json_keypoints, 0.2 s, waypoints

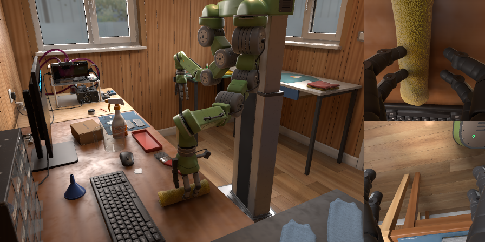R 173 -474 114, 0 0 -100, 0 100 0, 126, tips 18 -74 147, 18 74 147, -18 74 147, -18 -74 147. L 452 469 48, 1 -8 -100, -11 99 -8, 49, tips 18 33 146, 18 -32 146, -18 -32 146, -18 32 146. Base. Camera 687 1210 597, -27 -89 -35, -95 30 -2
{"right": {"points": [172.6, -474.0, 233.9, 172.5, -547.0, 113.9, 172.5, -400.9, 114.0], "thumb": [18.4, -73.8, 146.7], "index": [18.4, 73.6, 146.7], "middle": [-18.4, 73.6, 146.7], "ring": [-18.4, -73.6, 146.7]}, "left": {"points": [451.3, 477.9, 167.5, 448.3, 503.1, 45.2, 456.1, 434.7, 50.4], "thumb": [18.5, 33.1, 146.4], "index": [18.4, -32.0, 145.9], "middle": [-18.4, -31.9, 146.3], "ring": [-18.4, 32.4, 146.3]}, "base": [0.0, 0.0, 0.000]}

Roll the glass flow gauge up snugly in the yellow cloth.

{"right": {"points": [172.9, -473.4, 234.3, 172.8, -546.4, 114.3, 172.8, -400.3, 114.3]}, "left": {"points": [450.6, 482.0, 151.1, 449.7, 483.6, 27.1, 456.6, 423.5, 41.9], "thumb": [18.5, 32.1, 146.4], "index": [18.4, -31.0, 145.9], "middle": [-18.4, -29.9, 146.3], "ring": [-18.4, 30.4, 146.3]}, "base": [0.1, 0.0, 0.000]}
